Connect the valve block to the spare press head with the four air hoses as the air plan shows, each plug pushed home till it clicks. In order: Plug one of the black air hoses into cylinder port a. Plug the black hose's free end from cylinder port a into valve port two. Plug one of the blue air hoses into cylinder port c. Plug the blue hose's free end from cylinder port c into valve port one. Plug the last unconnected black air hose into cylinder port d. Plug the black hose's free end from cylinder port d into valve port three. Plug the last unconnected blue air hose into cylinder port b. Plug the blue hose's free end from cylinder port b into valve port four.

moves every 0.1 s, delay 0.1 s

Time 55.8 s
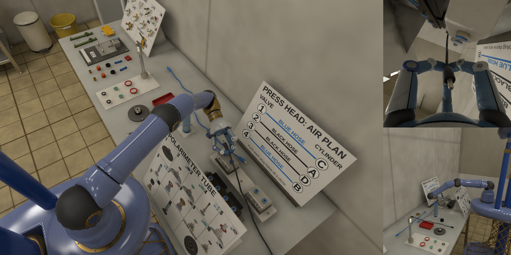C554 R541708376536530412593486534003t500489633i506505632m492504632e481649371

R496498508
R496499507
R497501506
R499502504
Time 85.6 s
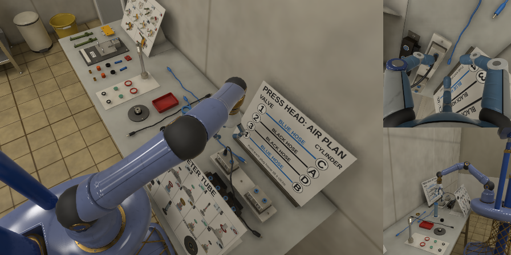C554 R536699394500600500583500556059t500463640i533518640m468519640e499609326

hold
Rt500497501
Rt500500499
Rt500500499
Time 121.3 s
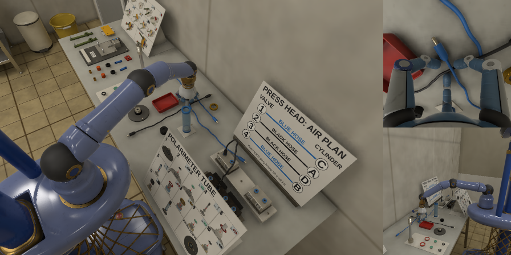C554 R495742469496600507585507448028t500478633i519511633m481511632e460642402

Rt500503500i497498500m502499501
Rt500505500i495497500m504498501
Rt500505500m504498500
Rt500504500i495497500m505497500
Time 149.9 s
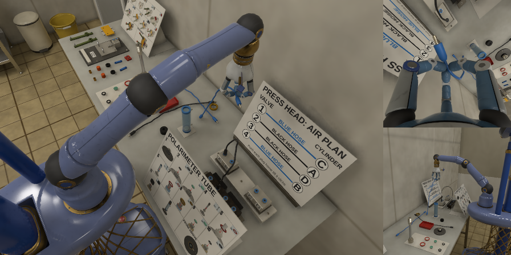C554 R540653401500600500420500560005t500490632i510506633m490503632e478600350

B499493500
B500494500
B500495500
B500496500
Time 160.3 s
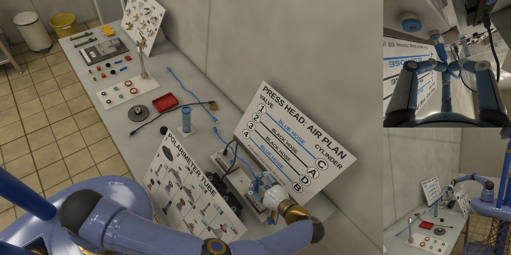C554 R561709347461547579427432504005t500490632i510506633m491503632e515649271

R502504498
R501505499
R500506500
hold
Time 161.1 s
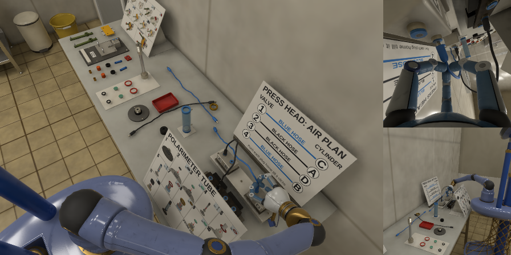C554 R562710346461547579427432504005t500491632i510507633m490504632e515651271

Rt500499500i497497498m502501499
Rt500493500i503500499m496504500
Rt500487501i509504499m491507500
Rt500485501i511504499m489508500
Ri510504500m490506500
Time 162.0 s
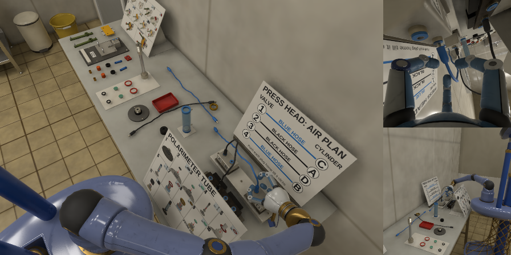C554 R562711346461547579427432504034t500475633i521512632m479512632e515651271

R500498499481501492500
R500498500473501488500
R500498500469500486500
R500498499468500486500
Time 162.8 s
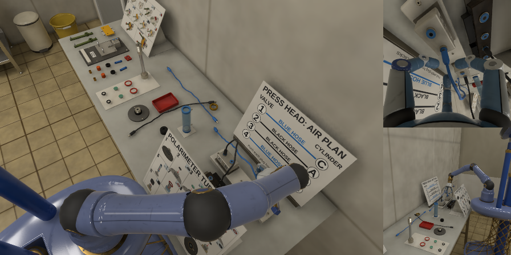C554 R563712343488596525411478541033t500475633i521512632m479512632e510616287

R500507501480500491500
R500512500488500494500
R500517500
R500515500
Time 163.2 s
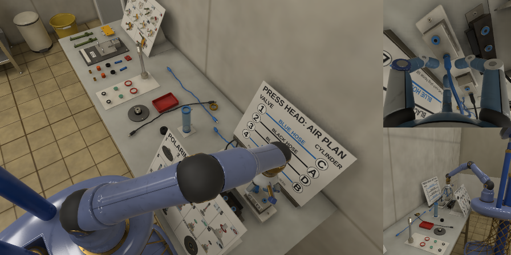C554 R563716342500600501410500543033t500475633i521512632m479512632e507609302

R499508500
hold
hold
hold
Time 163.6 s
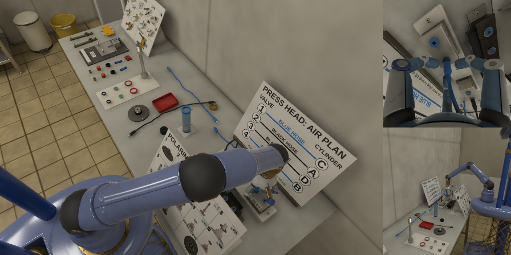C554 R563719342500600500410500543033t500475633i521512632m479512632e508611303

R501500498
R501500497t500504500i498499500m502499500
Rt500506500i496498500m504498500
hold
Rt500504499i496497500m504498500
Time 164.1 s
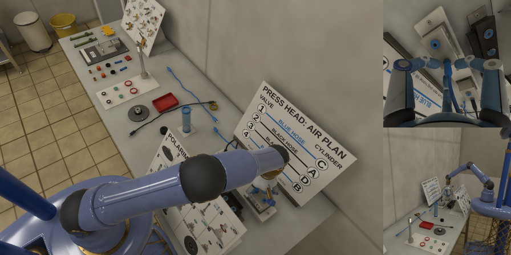C554 R564719342500600501410500543029t500478633i520512632m480512632e508611303

Rt500503500i496497500m504498500
Rt500503500i496497500m504498500
Rt500503500i496498500m504498500
Rt500504500i496498500m504497500
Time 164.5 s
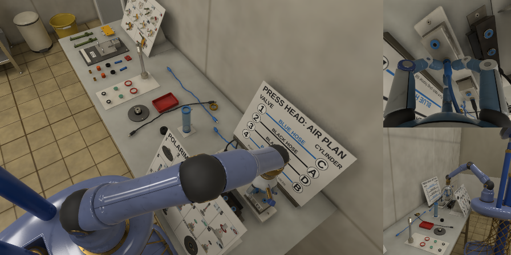C554 R564719342500600500410500543019t500483633i515509632m484509632e508611303

Rt500504500i496498500m504497500
Rt500504500i496498500m499500500
Rt500504500i501500500m499501500
Rt500502498i496498497m506497497
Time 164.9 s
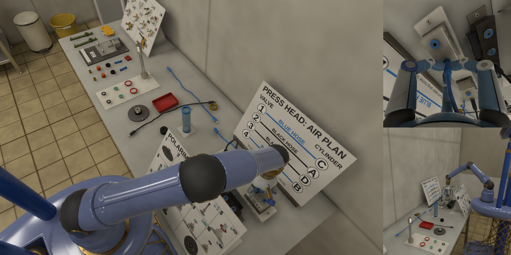C554 R563719342500600500410500543012t500487633i512507633m487507633e508611303

Rt500507494i488493491m515492490
R500500500t500510492i484491487m518490487
Rm516491488
hold
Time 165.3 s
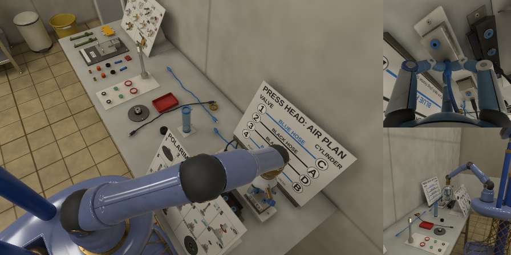C554 R564719342500600500410500543010t500488632i511506632m488506632e508611303

hold
R500501500t500510492i484491487m516492488
R500503500t500511492
R500506500t500512491i482491485m517491486
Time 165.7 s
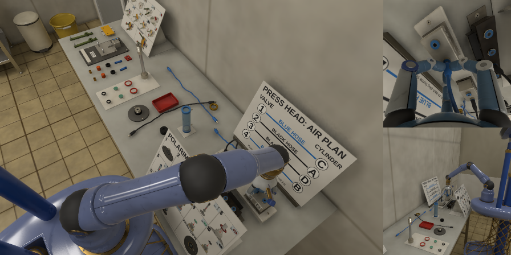C554 R564719342500600500410500543010t500488632i511506632m488506632e508611303

R500509500t500513490i481489483m519490484
R500510500t500514489i480488482m521489482
R500511500m521490483
R500512500i481488484
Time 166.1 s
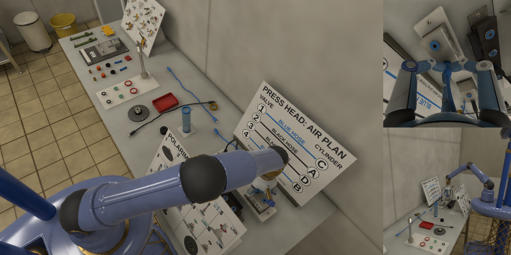C554 R564720342500600501410500543009t500488631i511507631m488506631e508612303

R500510501t500514490
R500510501
hold
hold
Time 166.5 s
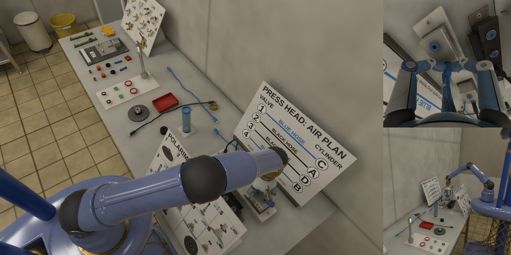C554 R564721341500600501410500543010t500488631i511507631m488506631e509612303

R500507501
R500504501
R500501501
R500500501
R500499501
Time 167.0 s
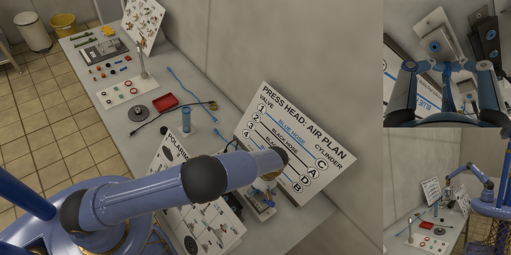C554 R564721341500600500410500543009t500488632i511507632m488505632e508612303

R500498501
Ri480488482
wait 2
R500501501
R500503501t500511492i484491487m516492488
Rt500504497i494496496m506497496
R500500501t500499500i500500501m500500501
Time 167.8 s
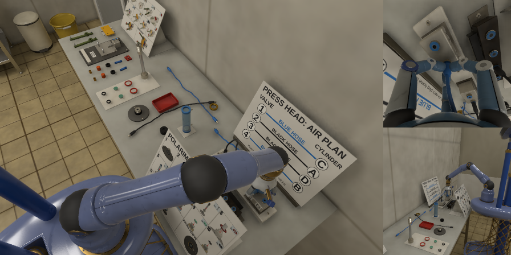C554 R564721342500600500410500543009t500488632i511507632m488505632e508612303

R500491501t500498500i501501500m499501500
R500481500t500498500i502501500m498501500
R503475498t500498500i501501499m498501499
R507474496t500494500i504503500m495503500
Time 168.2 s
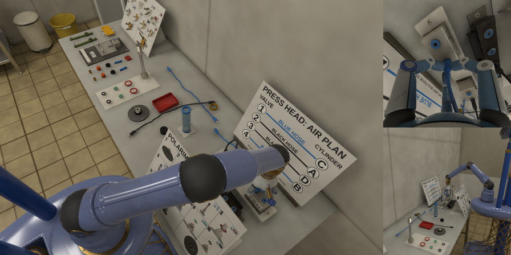C554 R564717342500600500410500543013t500486632i512508633m487506632e507610303

R513475493t500489500i509505500m491506500
R518475490t500485501i514507500m487509501
R521475488t500484504i516509506m485510507
R521477489t500485509i515508510m487509510
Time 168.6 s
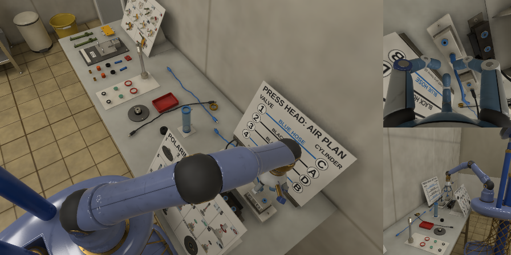C554 R569706339500600501410500543031t500476632i520512632m479511632e506608301

R513486494t500489509m491506509
R505495498t500494506
hold
hold
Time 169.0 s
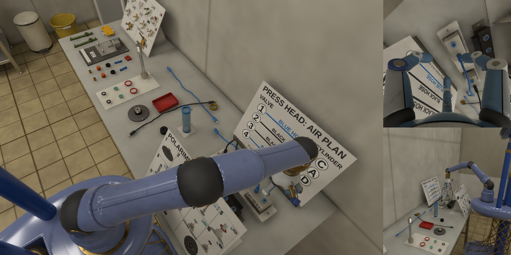C554 R575700336500600501410500543064t500460642i534520642m465520642e507609301

Rt500499500
Rt500500499
R499485500
R498459501
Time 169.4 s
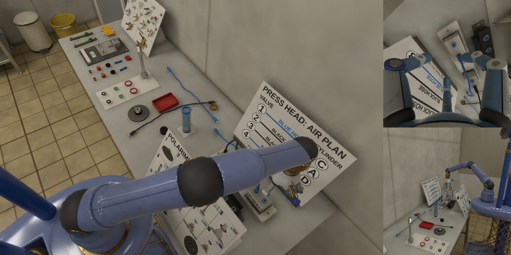C554 R575700336500600500410500543064t500460643i535520642m465520643e507609301

R497439503500502500500t500499500
R496434504499504500500e487483503
R492441513499512500500
R484455528498525500500
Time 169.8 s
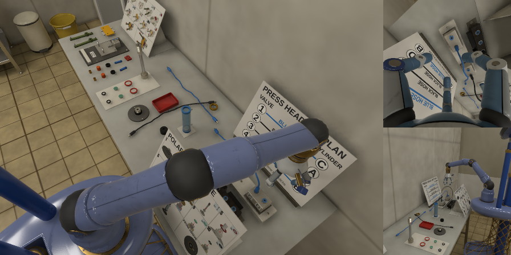C554 R574678337501600500411501546064t500460642i535520642m465520643e502602301

R478464542498533500500
R476467548498535499500
R475473549498535499500
R473482551498536499500
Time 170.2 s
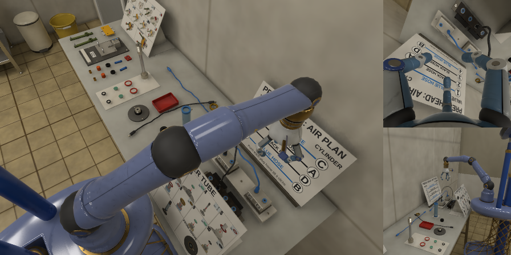C554 R566661352502600497438503578065t500459642i535520642m465520643e495596311

R472494553498536498500t500505496i495497494m505497494
R472503554499535497500t500512491i491495490m510494490
R471508555499535497500t500512491i490495491m510494491
R471510554499536497500t500508494i491495495m509495495
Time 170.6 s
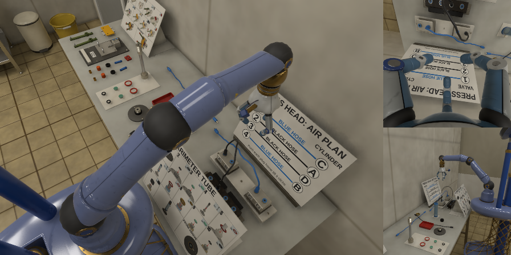C554 R554657374503600493486507599054t500464638i530517637m470517638e490595325

R473515552499536497500i492496499m508496498
R476523547500535496500t500502500i495497500m505497500
R480534540500535495500t500502500i497498500m503498500
R484545532500536495500t500505500
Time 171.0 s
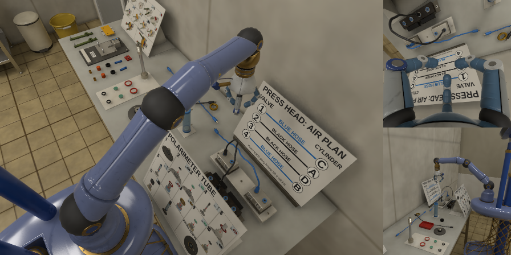C554 R542663396504599490538508592034t500473633i520512633m480512633e487601340

R486553528500536495500t500502498i495497497m505497497
R487555527500535495500t500502500i499500500m501500500
R489557525500528496500t500501499i498499499m502499499
R494558520500516497500t500504499i496497498m504498498
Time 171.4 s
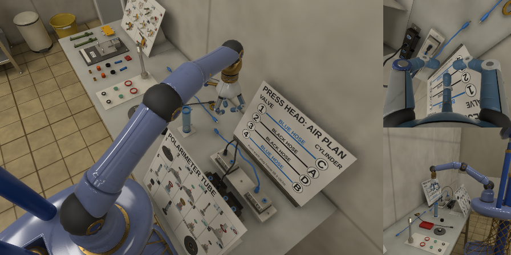C554 R535684409505599486580504560026t500476632i517510631m483510632e485611352

R498562515500507499500t500502501i502501501m498501501
R502564510t500501501m498501501
R503562505
R502553502
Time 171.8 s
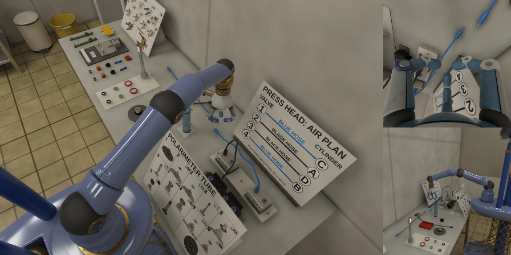C554 R533710416505599484588503547025t500478633i517510632m483510632e486627361

R501540500
R501529499
R501518499
R501507500501500499500
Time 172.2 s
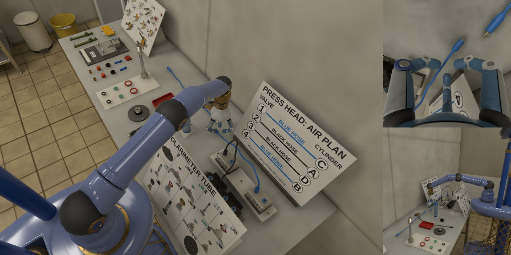C554 R534729416505599485588503548027t500478633i519511633m482511633e488637363

R500501500
hold
hold
R501506502495501498500
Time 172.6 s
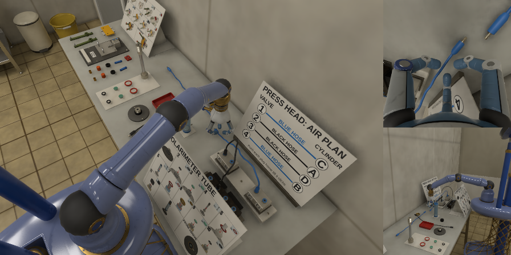C554 R534731416506599485588502548027t500478633i519511633m482511633e488638363

R502512503491502496500
R501514502493502497500
R501511499497501498500
R501508498499500499500
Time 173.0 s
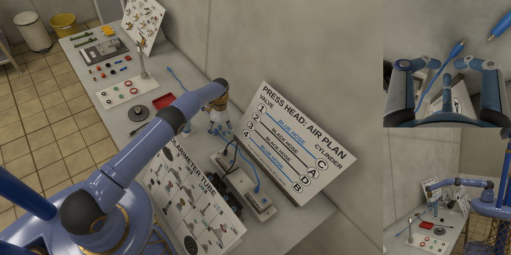C554 R535735417509597477589503546028t500478633i519511633m482511633e486649367

R500507499
R500505499
hold
hold
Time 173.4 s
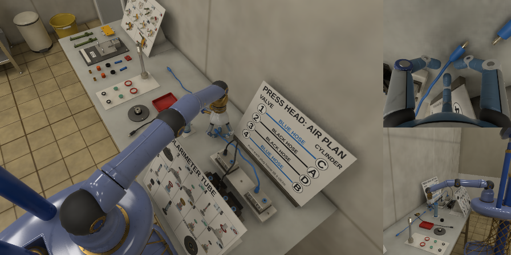C554 R535738416510597476589502545028t500478633i519511633m482511633e485652367

R500500500
Rt500505500i496497500m504498500
hold
Rt500505500i495497500m504497500
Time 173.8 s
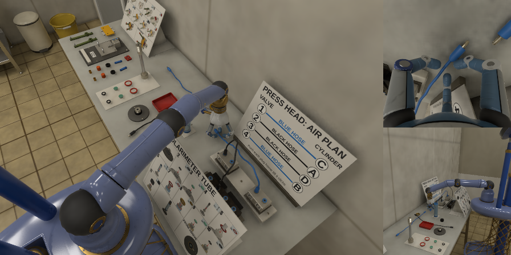C554 R535738416510597476589502546026t500479633i519511633m482511633e485652367

Rt500504500i495497500m504497500
Rt500504500i495498500m504497500
Rt500504500i495497500m504498500
Rt500504500i496497500m505498500
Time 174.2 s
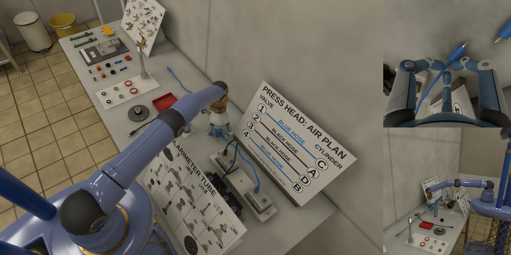C554 R535738416510597476589502546014t500485633i513507633m487507633e485652367

Rt500502498i496497497m504498497
Rt500509494i488493491m512493491
Rt500514489i482490484m518489484
Rt500512492i485491488m515491488
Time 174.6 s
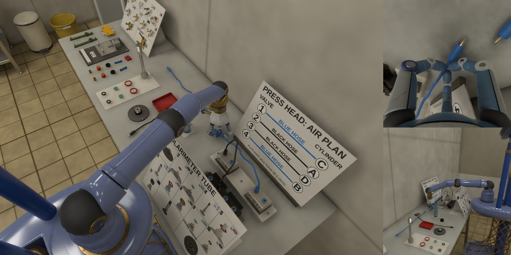C554 R535738416510597476589502546007t500487632i509505632m490506632e485652367

Ri487492489m511493491
Rt500509494i488492491m509494493
Rt500509495i489493492m507494495
R500499500t500508496i490494493m506495496
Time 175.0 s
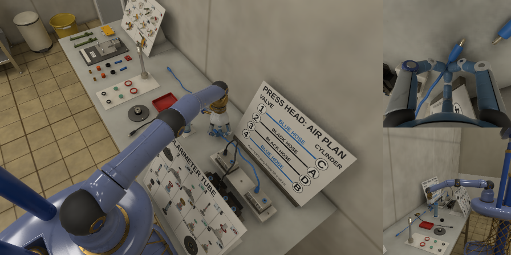C554 R535738416510597476589502546003t500489632i508505632m495505629e485652367

R500497500t500507496i491494493m505495496
R500494500i492494494m504495496
R500490500t500506497i493495495m503496497
R500485500t500505497i494496496m502497498
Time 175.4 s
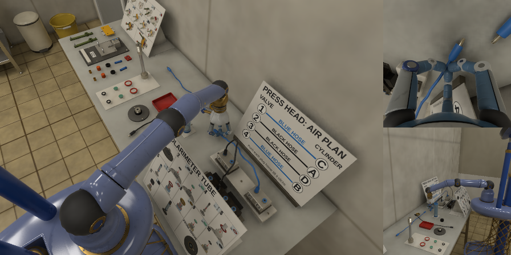C554 R535736416510597476589502546003t500489632i508506632m495505630e485651367

R500480500t500504498m501497499
R500482499i496496497m500497499
R500490499
Rt500503498i497497497m500498499
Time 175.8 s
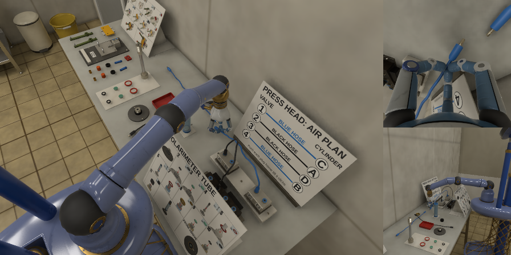C554 R535729416510597476589502546003t500489633i508506633m495505631e485645367

Ri497497498m499498500
hold
hold
hold
